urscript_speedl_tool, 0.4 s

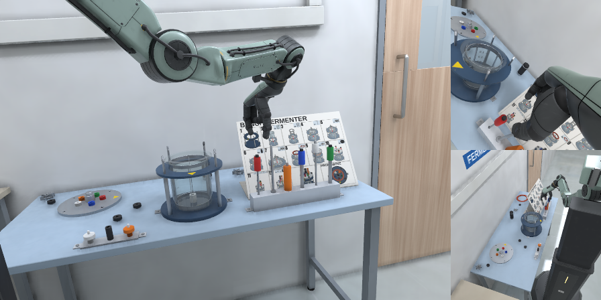R 89 181 919, -1 100 0, -50 -1 87, 38, tips 20 17 149, 20 96 150, 8 52 90, -13 49 80. Base. Camera 439, -2 24 97, 100 8 0

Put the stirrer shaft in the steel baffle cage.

speedl(in_tool([-0.071, -0.058, -0.007, 0.01, -0.01, 0.13]), a=5)
rq_move(170)
set_thumb([0.000, 0.000, 0.000])
set_index([0.000, 0.000, 0.000])
set_middle([0.000, 0.000, 0.000])
set_ring([0.000, 0.000, 0.000])
set_base([0.000, 0.000, 0.000])
